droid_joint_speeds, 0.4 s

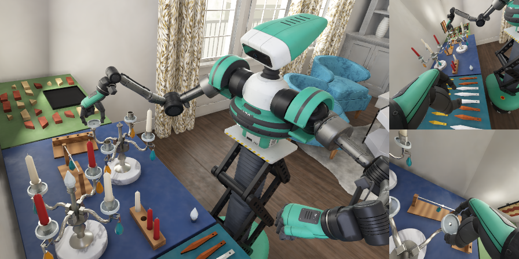R joints 41 32 4 86 23 -92 8, 574 -432 272, -2 3 -100, 96 -28 -3, 33, tips 15 13 124, 15 77 125, 6 45 62, -10 43 56, -22 42 51. L joints 56 77 -36 78 123 -102 -54, 399 421 348, -23 -17 -96, -40 91 -6, 14, tips 16 -26 124, 15 -67 125, 6 -43 74, -10 -40 66, -21 -39 59. Torso joints 342. Base. Camera 897 590 891, -56 -64 -52, -78 62 9

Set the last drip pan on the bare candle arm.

[0.00, 0.03, 0.02, -0.09, 0.01, 0.07, -0.05, 0.81, 0.000, 0.000, 0.000, 0.000, 0.000, 0.000, 0.000, 0.000, 0.000, 0.000, 0.000, 0.000, 0.000, 0.000, 0.000, 0.00, 0.00, 0.00, 0.00, 0.00, 0.00, 0.00, 0.86, 0.000, 0.000, 0.000, 0.000, 0.000, 0.000, 0.000, 0.000, 0.000, 0.000, 0.000, 0.000, 0.000, 0.000, 0.000, 0.000, 0.000, 0.000, 0.000]
